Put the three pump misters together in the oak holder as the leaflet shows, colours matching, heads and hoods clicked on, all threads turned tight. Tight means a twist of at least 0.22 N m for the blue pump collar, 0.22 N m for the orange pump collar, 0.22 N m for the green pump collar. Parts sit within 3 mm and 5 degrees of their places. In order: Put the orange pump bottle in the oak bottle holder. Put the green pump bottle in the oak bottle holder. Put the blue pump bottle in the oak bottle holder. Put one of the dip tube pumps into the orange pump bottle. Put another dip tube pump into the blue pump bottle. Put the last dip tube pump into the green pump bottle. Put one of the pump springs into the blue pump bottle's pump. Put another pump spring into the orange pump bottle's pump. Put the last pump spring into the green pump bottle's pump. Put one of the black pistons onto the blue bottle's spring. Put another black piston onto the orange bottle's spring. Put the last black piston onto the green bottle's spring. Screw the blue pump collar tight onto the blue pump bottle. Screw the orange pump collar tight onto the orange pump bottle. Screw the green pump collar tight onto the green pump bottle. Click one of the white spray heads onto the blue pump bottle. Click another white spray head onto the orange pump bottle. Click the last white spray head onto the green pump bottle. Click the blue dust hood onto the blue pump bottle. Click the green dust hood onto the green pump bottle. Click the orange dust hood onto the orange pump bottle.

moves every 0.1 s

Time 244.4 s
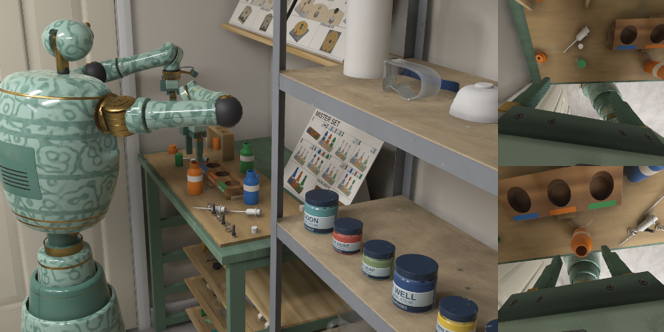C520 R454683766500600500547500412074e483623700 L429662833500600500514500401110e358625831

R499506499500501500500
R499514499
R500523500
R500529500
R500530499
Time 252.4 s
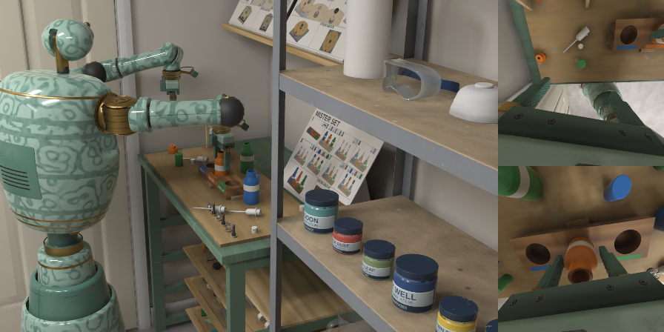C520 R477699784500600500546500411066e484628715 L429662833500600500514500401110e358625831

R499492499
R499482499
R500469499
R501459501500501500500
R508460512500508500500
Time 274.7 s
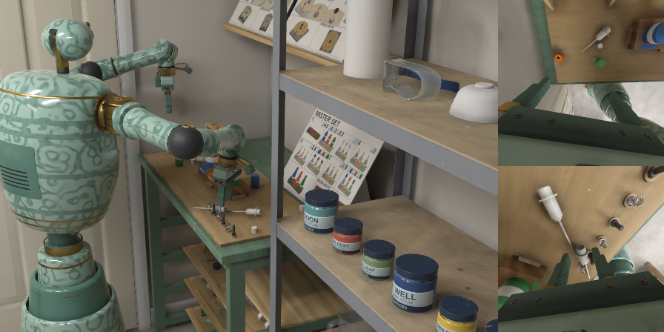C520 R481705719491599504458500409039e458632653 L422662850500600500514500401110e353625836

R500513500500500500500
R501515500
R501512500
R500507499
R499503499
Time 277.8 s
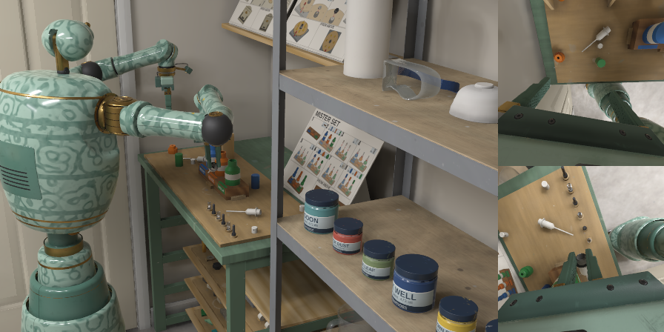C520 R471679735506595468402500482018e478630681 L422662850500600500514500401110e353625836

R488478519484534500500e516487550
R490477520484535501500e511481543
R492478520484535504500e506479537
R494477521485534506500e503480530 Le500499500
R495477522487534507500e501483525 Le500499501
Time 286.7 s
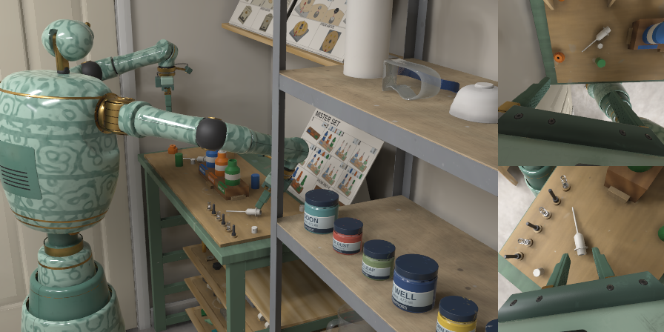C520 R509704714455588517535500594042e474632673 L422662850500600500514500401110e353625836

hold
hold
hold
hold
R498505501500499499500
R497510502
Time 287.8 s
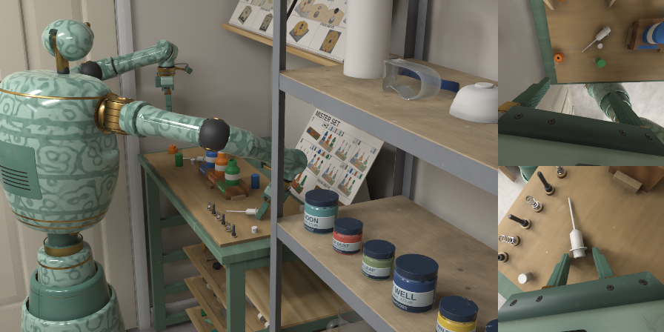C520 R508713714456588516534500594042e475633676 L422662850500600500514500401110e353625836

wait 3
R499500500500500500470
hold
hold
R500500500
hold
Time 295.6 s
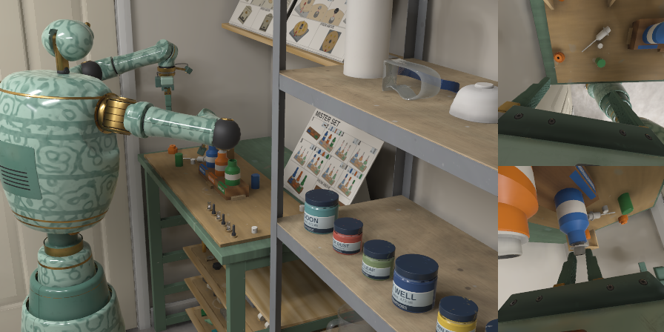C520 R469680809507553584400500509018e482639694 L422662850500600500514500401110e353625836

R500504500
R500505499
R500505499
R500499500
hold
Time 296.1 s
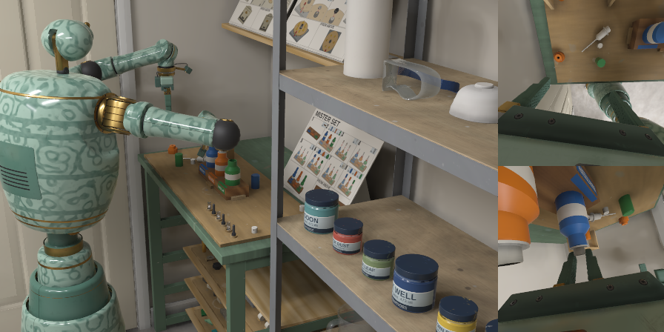C520 R469681809508553584400500509018e482639694 L422662850500600500514500401110e353625836

hold
hold
R499499499
hold
R500500499500500500520
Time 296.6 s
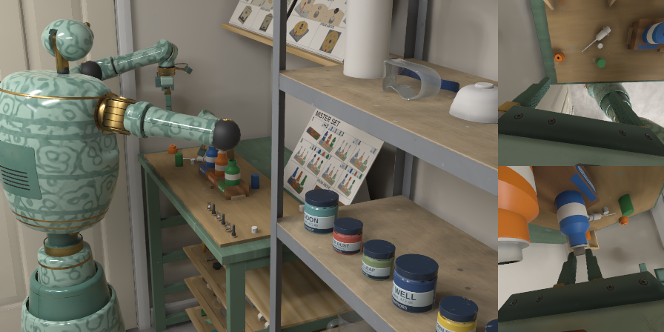C520 R469681809508553584400500509018e482639695 L422662850500600500514500401110e353625836

hold
R499499500
R499499500
hold
hold
R499493500 L498500493
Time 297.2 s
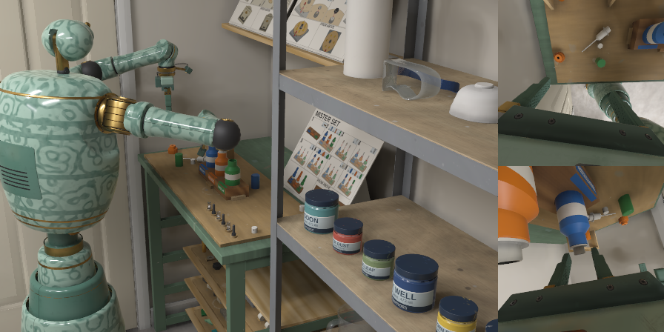C520 R469681809507553584400500509038e482639695 L422662850500600500514500401110e353625836

R499487501498498500504 L496500485
R496491507491491499500 L494499474
R493500514484484499500 L492499464
R491508518480480498500 L490500457499500501500
R490514519479478496500 L489500453
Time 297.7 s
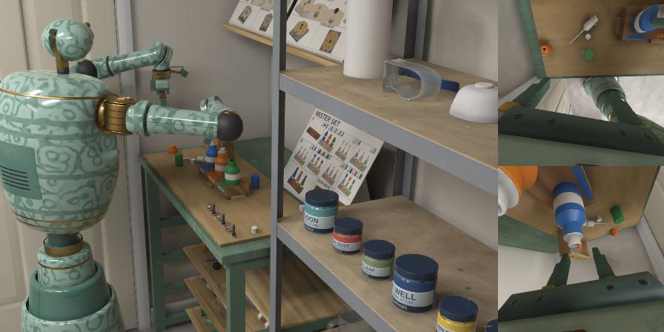C520 R467679814495567574400501492042e484635706 L419662836501600501514501401110e348624840

R491516518479477494500 L489500451
R492516517479477492500 L489500451e500495499
R493516517479478490500 L489499451e505496496
R494515517480478489500 L489500452
R495515517482478487500 L489500452
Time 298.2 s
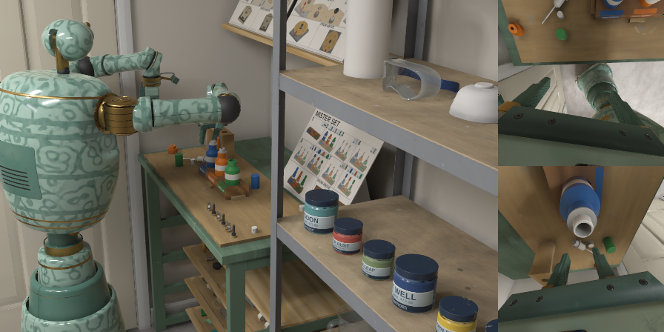C520 R462689825480593530416500446042e480630737 L413662807500600501514501401110e349621839

R497515518483478485500 L490499454
R498516518484478483500 L492499461
R498517518486479483500 L493499470
R499516516489482484500 L495499479e507500494
R500515513492486487500 L497500486
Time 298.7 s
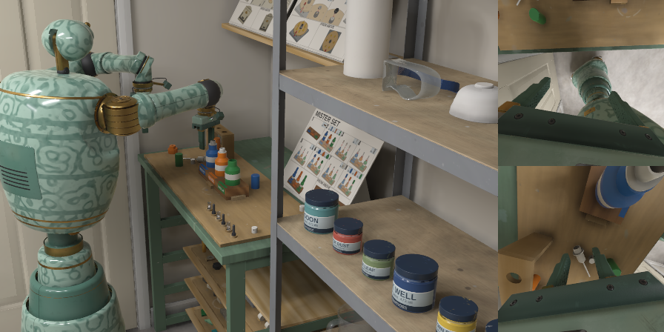C520 R460698835502600498443499418042e463626766 L409662789500600501514501401110e354617834

R501513508496491491500 L499500492
R500510504498495495500
R500505502
hold
R500500499
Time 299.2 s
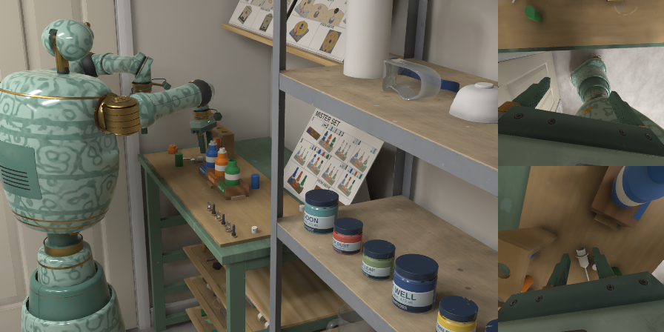C520 R460703837510599493451499413042e457628771 L409662787500600500514500401110e355617834

R500500499
R500501500
R500505500
R500510500
R500516500
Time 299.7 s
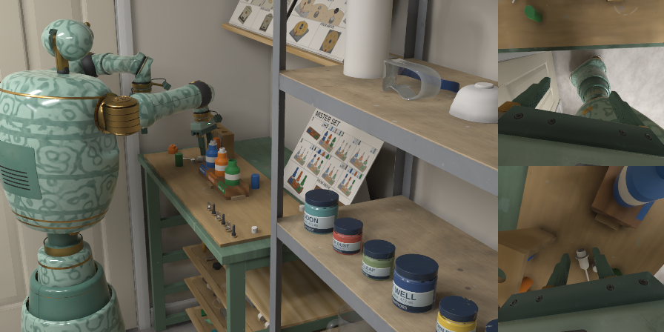C520 R460705837510599494451500413042e457629772 L409662787500600500514500401110e355617834

R500519500501500499500
R500515500
R500508500500500500500
R500503500
hold
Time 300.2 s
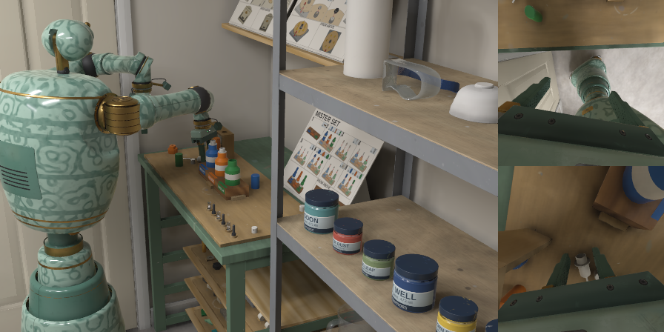C520 R460712837511599494451500413042e456634772 L409662787500600500514500401110e355617834

R500500500
R500500500500500500470
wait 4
R500499500500500500493
R500499500500500500504
hold
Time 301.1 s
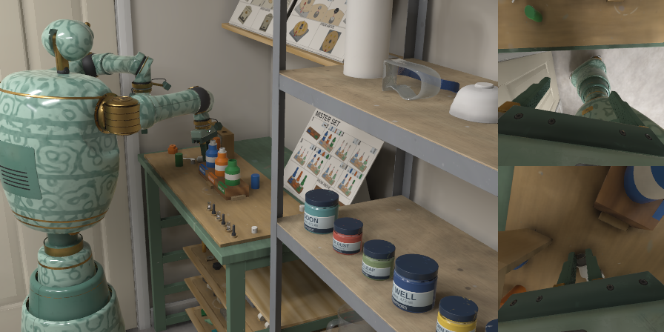C520 R461712837511599494451500413018e456634773 L409662787500600500514500401110e355617834

R499499499
hold
hold
hold
R500493499
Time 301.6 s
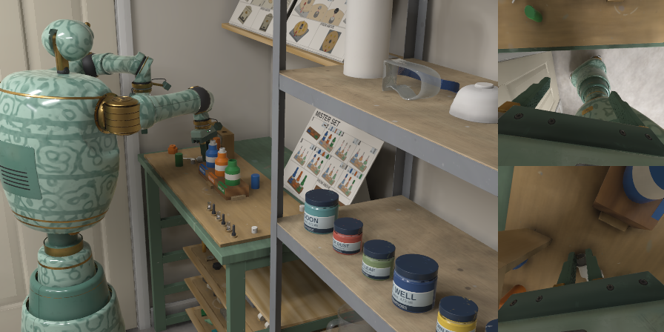C520 R460712837511599494451500413018e456634772 L409662787500600500514500401110e355617834

R500483499500501500500
R501469496500504499500
R502458492499508497500
R504453487496515496500
R506454481494521494500
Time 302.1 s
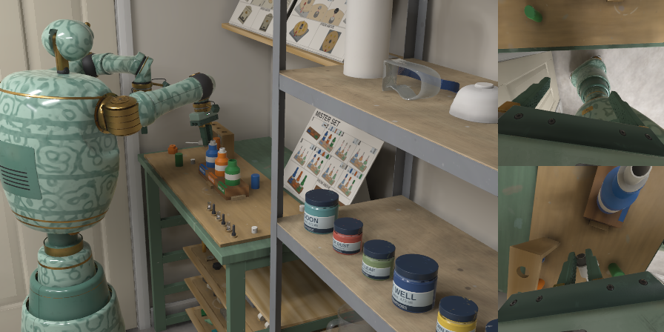C520 R462692833514598489437501423018e458622770 L409662787500600500514500401110e355617834

R508458476492527493500
R509462471491532493500
R508468469489535493500
R508474468487537494500
R507478469486538496500
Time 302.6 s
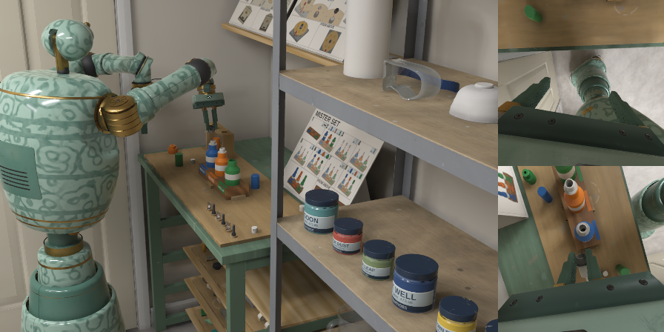C520 R466674818510592461403500475018e457610768 L409662787500600500514500401110e355617834

R506481468486538498500
R504483468486538500500
R503486469486538502500
R503488471486538505500
R503489472486538507500
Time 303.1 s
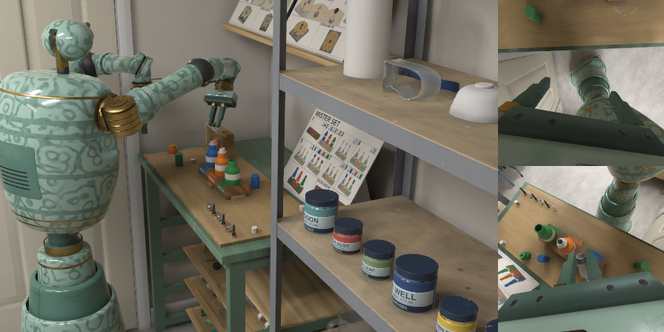C520 R469666802471578445411499546018e459609766 L409662787500600500514500401110e355617834

R502490472488539508500
R502491473489539509500
R502491475491538512500
R502491477493538513500
R503490478494538514500
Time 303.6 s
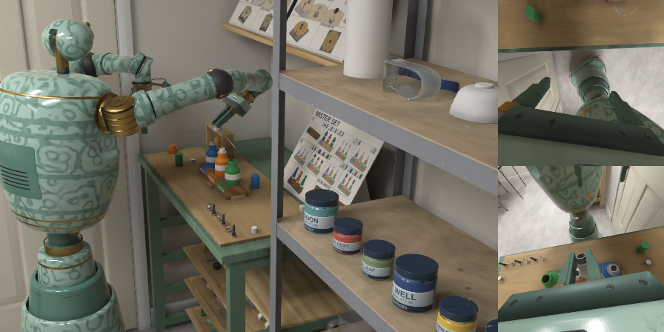C520 R470661788424559471464499593018e475614746 L409662787500600500514500401110e355617834

R504489479496538515500
R506490480499538515500
R507489481501539515500
R509488482503539515500
R511487482505539515500
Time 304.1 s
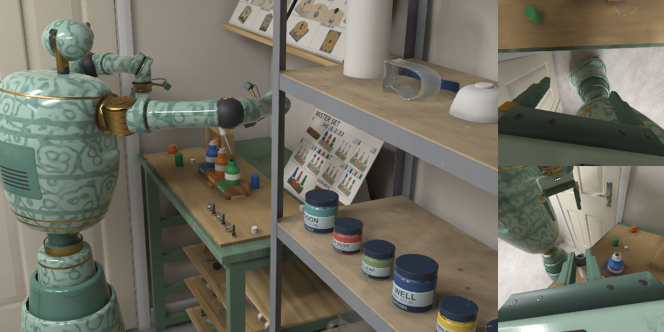C520 R475656777412535533535499594018e484626704 L409662787500600500514500401110e355617834

R513488482506539514500
R515489481508539513500
R516489480510538512500
R516491479511537510500
R515495481510532507500e462511450
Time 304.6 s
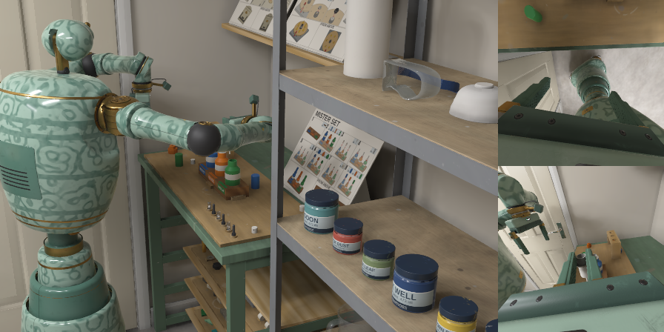C520 R483650767452509587588499548018e469633665 L409662787500600500514500401110e355617834

R513499483508526505500e467512463
R509503489506518503500e478510478
R505505494504510501500e489506489
Re496503496
R500501499500501500500
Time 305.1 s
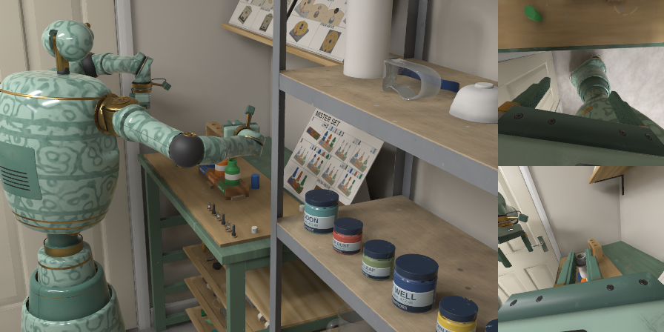C520 R486652763473500596596499527018e458637654 L409662787500600500514500401110e355617834

hold
hold
R500500500
R500502500501500500500
R500503500502500501500
R500504500
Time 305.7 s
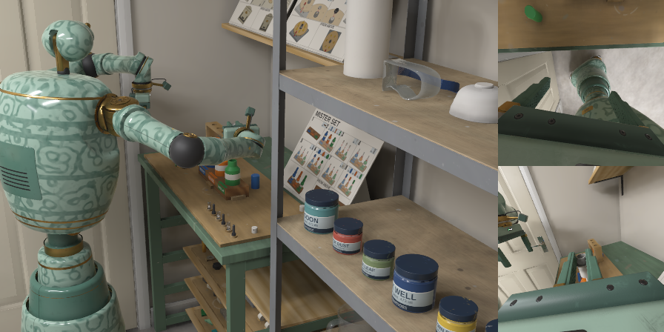C520 R486653763473499596596500527018e458638654 L409662787500600500514500401110e355617834

R500505500
R500505500
R500504500
R500504500
R499505500
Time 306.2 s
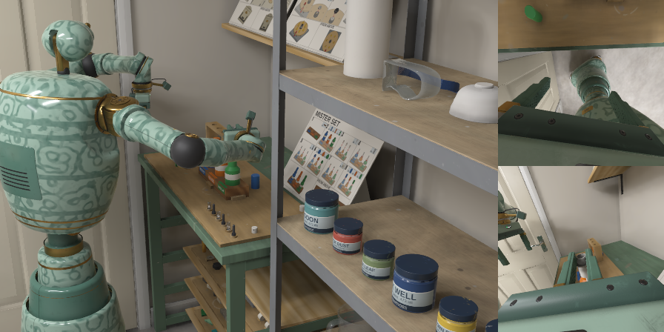C520 R486656763473498596596500527018e459638655 L409662787500600500514500401110e355617834

R499505499
R500504499
R500503500
hold
hold
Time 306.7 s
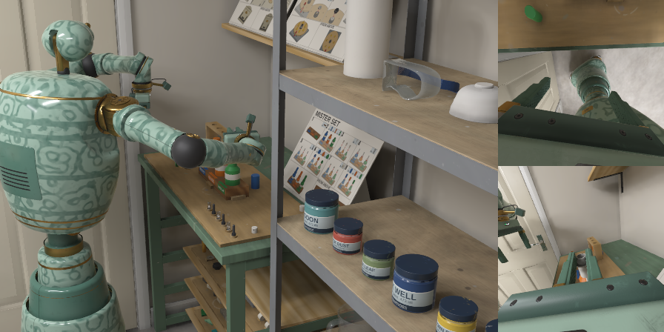C520 R486658763473498596596500527018e459638655 L409662787500600500514500401110e355617834

R499506500
R499514500
R500521500
R500524500e504505505
R500520500e505504506
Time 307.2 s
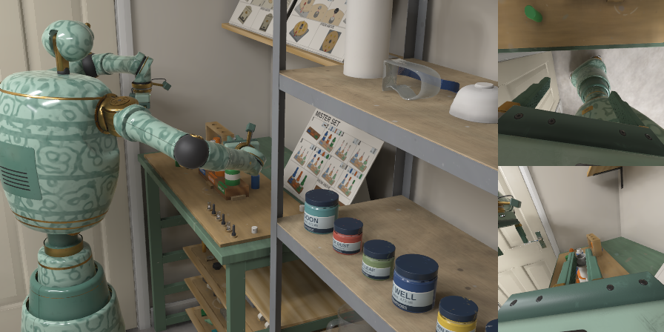C520 R486666763473498596596500527018e461640657 L409662787500600500514500401110e355617834

R499514499e504499504
R499507499
R500502500 L499500500
hold
hold
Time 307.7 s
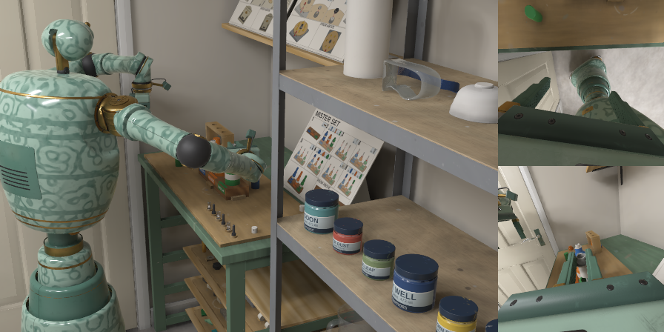C520 R486670763473498596596500527018e462639658 L409662787500600500514500401110e355617834

hold
R498501499
R498502498501500500500
R499503498e502496501
R499504500e504494503
R499505501e504497504
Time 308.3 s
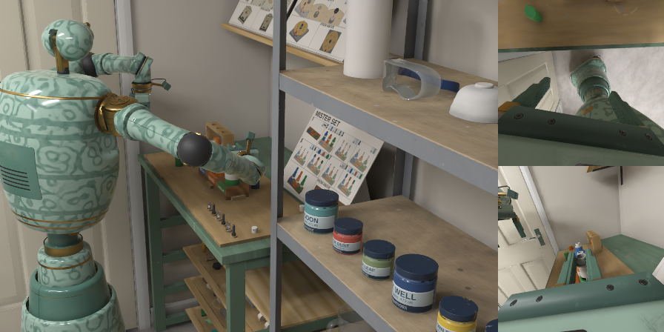C520 R486672762473497596596500527018e463638659 L409662787500600500514500401110e355617834

R500505500e504498504
R500505499e504497504
R500505500e503498503
R499505500e504497504
R499505500e504497504
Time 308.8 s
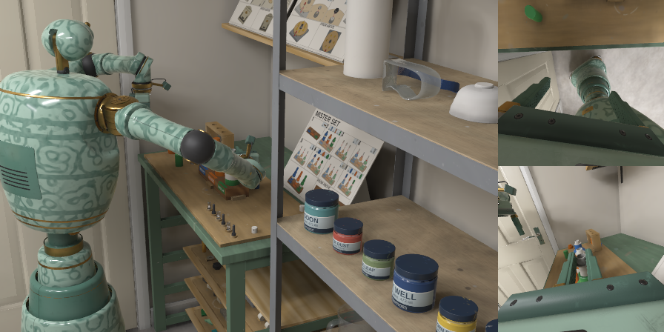C520 R486675762473497596596500527018e465637661 L409662787500600500514500401110e355617834

R500505500e504497504
R500505500e504497504
R499505500e504497504
R499505500e503498504
R500505500e503498503
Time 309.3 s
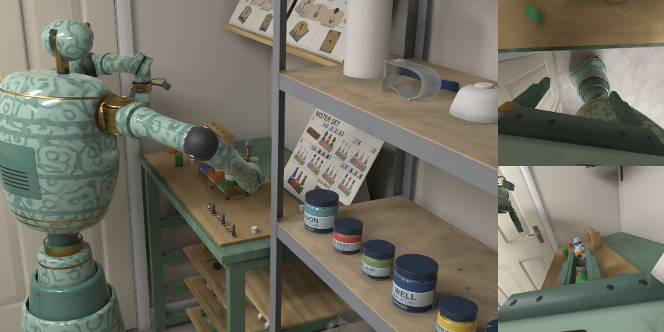C520 R486678762473497596596500527018e467635663 L409662787500600500514500401110e355617834

R500504500e503497503
R499505500e503499504
R499505500e504498504
R500505499e504498505
R500505499e503499504
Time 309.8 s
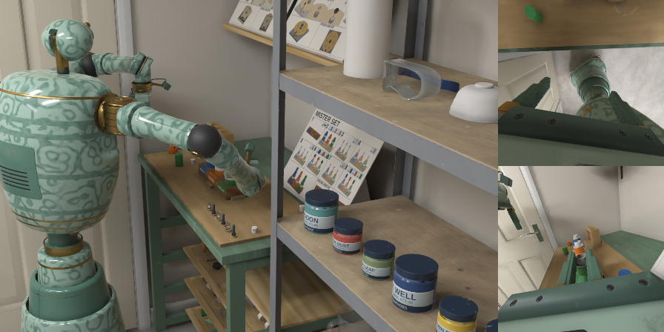C520 R486681762473497596596500527018e469634666 L409662787500600500514500401110e355617834

R500504500e504499504
R500500500e498500499
hold
R500499499
hold
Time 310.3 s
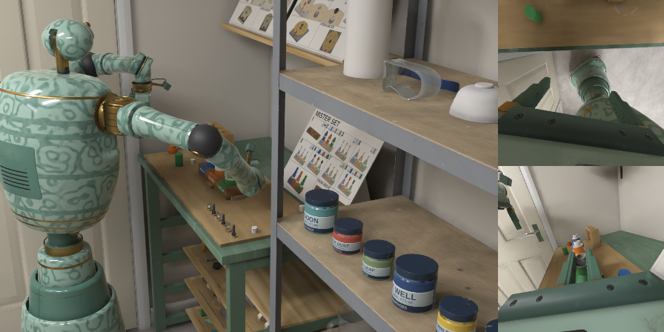C520 R486681762473497596596500527018e469634666 L409662787500600500514500401110e355617834

hold
hold
R499500500500500500520
hold
hold
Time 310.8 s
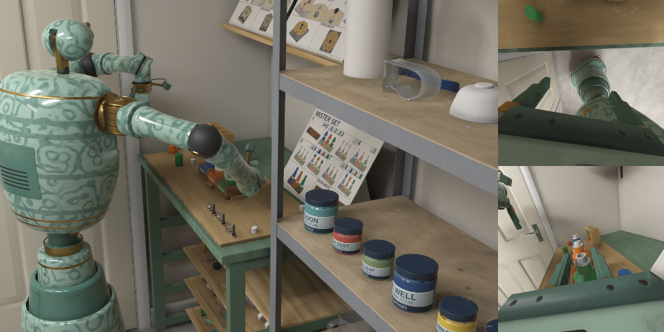C520 R486681762473497596596500527038e469634666 L409662787500600500514500401110e355617834

R500499500
hold
hold
R499493499
R498486498499499500490e495495492
R494482495493496498500e490490486 Le500499500
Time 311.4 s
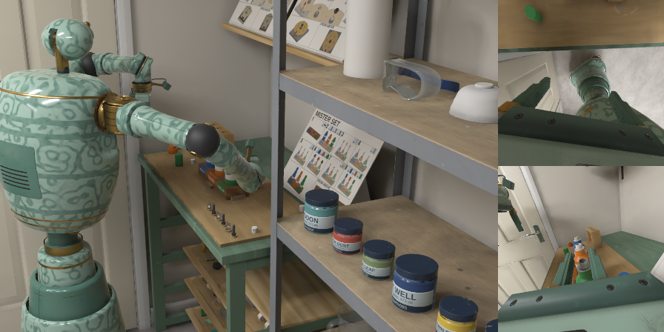C520 R485677762472499596596500528028e468634664 L409662787500600500514500401110e355617834

R491482491486493495500
R489492487481490493500
R487504484479489491500
R486513483478488490500
R487517483478487489500
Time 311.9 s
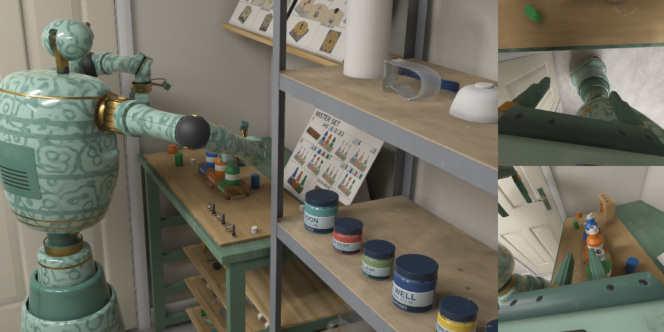C520 R479677754458540581589500546028e462626658 L409662787500600500514500401110e354617834

R488519482479487488500
R488520481479488487500
R488519481480488485500
R489519481480487485500
R490519481481487484500
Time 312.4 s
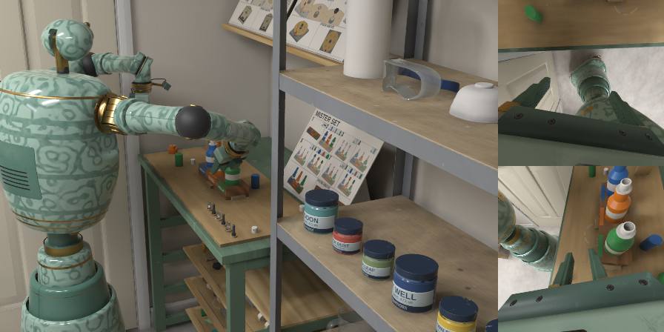C520 R473688743459577548575499566028e462619659 L409662787500600500514500401110e354617834

R490518481482488483500
R491518481483488482500
R491518481483488482500e503497504
R492518481484489482500
R494518482486489481500
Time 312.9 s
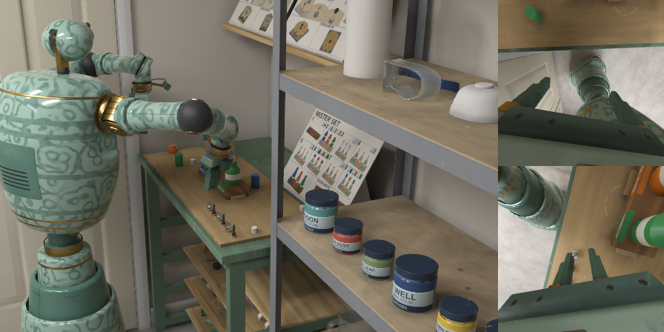C520 R469698733483598513559500581028e464616661 L409662787500600500514500401110e355617834

R495517485489490483500
R496515488492492487500
R497512492494495492500
R498509497497497495500
R499505499
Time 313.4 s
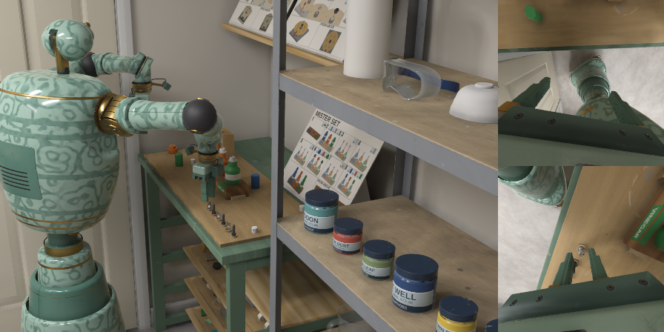C520 R468705728500600501549499587028e466617664 L409662787500600500514500401110e355617834

hold
hold
hold
R502505500
R503511500
R501511500
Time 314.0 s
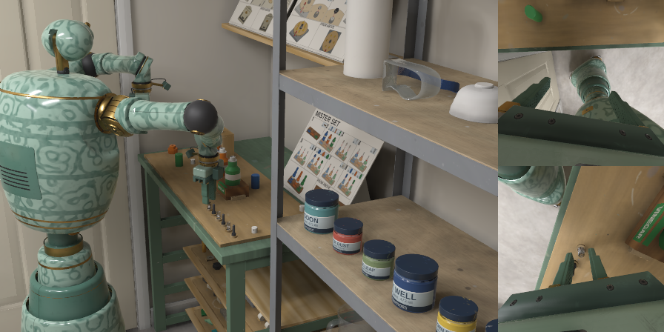C520 R469708728500600501549499587028e467618665 L409662787500600500514500401110e355617834

R500508500499501500500
R500504500
R499501500500500500500
hold
hold
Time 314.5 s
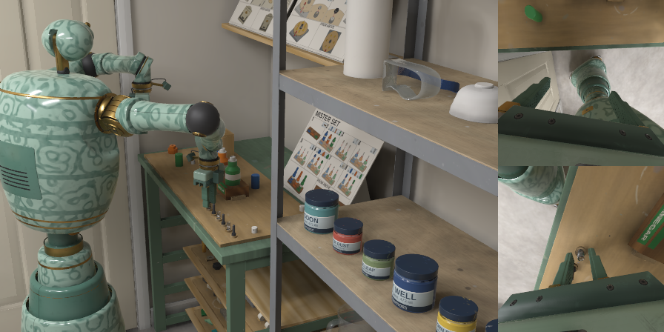C520 R469710728500600500550500587028e468619666 L409662787500600500514500401110e355617834

R500500500500500500479
hold
hold
hold
hold
hold
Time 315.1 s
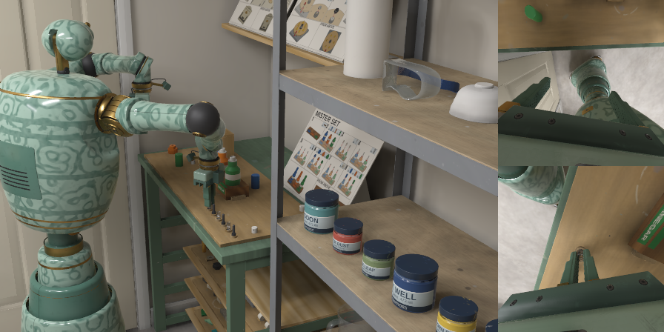C520 R469710728500600500550500587011e468619666 L409662787500600500514500401110e355617834

R500492500
R500484502
R500476513
R500470526500499500500
R500471538
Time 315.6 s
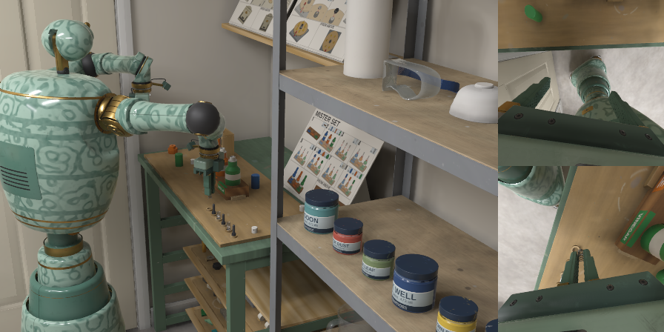C520 R469700734500600500549500587010e469620667 L409662787500600500514500401110e355617834

R500474545
R500475548
R500476548500500499500
R501475548e518531552
R500474548500499499500
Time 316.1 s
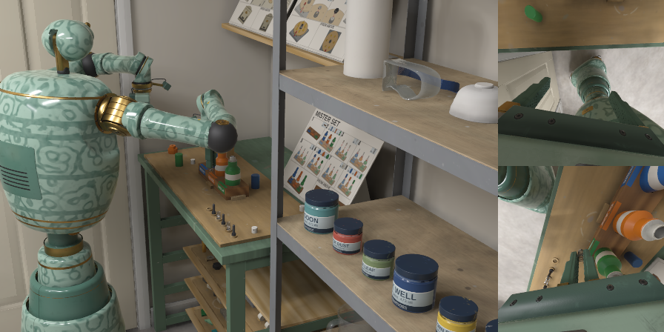C520 R469686760500600500550500587010e480639689 L409662787500600500514500401110e355617834

R499475548
R499475548500500499500
R500475548500500499500
R500475547e500483550
R499478547e497476546
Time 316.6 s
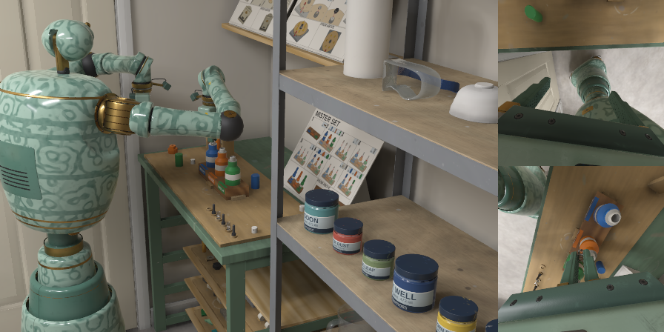C520 R469673787499600499549501587010e483638720 L409662787500600500514500401110e355617834

R499482546501500499500
R500494540
R500506531
R500512517
R500512506
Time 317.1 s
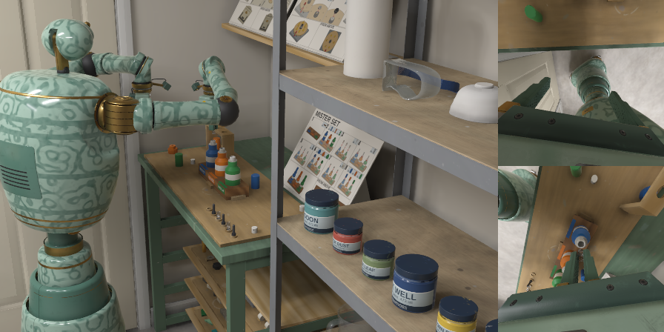C520 R469671806500600500549500587010e480634737 L409662787500600500514500401110e354617834

R500507501
hold
hold
hold
R499500499
R498501499
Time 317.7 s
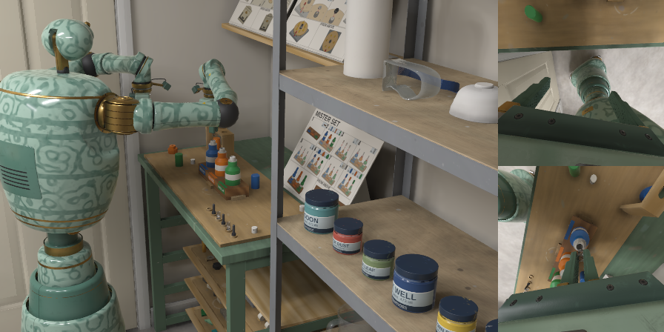C520 R469673806500600500549500587010e480635738 L409662787500600500514500401110e354617834

R497501499
R498502499
R499503499
R499504500
R500504500
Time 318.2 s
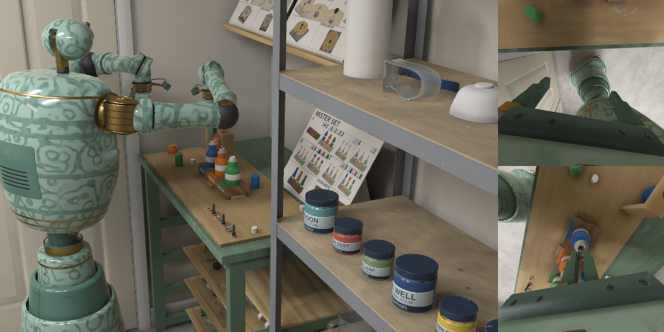C520 R468675806500600500549500587010e480636737 L409662787500600500514500401110e354617834

R500504500
R500503500
R499502500
R499502499
hold
